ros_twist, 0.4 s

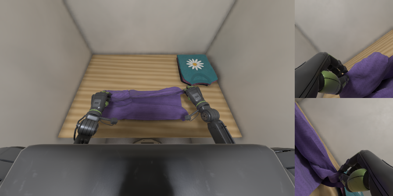R 459 -264 87, 69 -2 -73, 66 42 62, 0, tips 18 49 121, 22 60 127, 1 52 125, -13 48 121, -28 50 109. L 389 233 132, 61 0 -80, -80 1 -61, 0, tips 19 -49 120, 22 -62 127, 4 -52 124, -13 -49 122, -28 -52 109. Base. Head 0 60. Camera 87 0 648, 50 0 -87, 0 -100 0

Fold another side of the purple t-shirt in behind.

right_twist: {linear: {x: -0.028, y: 0.001, z: -0.039}, angular: {x: 0.00, y: -0.03, z: 0.00}}
right_gripper: {position: 0.000}
right_thumb: {thumb_x: 0.000, thumb_y: 0.000, thumb_z: 0.000}
right_index: {index_x: 0.000, index_y: 0.000, index_z: 0.000}
right_middle: {middle_x: 0.000, middle_y: 0.000, middle_z: 0.000}
right_ring: {ring_x: 0.000, ring_y: 0.000, ring_z: 0.000}
right_little: {little_x: 0.000, little_y: 0.000, little_z: 0.000}
left_twist: {linear: {x: -0.040, y: 0.000, z: -0.074}, angular: {x: 0.00, y: 0.05, z: -0.01}}
left_gripper: {position: 0.000}
left_thumb: {thumb_x: 0.000, thumb_y: 0.000, thumb_z: 0.000}
left_index: {index_x: 0.000, index_y: 0.000, index_z: 0.000}
left_middle: {middle_x: 0.000, middle_y: 0.000, middle_z: 0.000}
left_ring: {ring_x: 0.000, ring_y: 0.000, ring_z: 0.000}
left_little: {little_x: 0.000, little_y: 0.000, little_z: 0.000}
cmd_vel: {linear: {x: 0.000, y: 0.000}, angular: {z: 0.000}}
head: {pan: 0.00, tilt: 0.00}
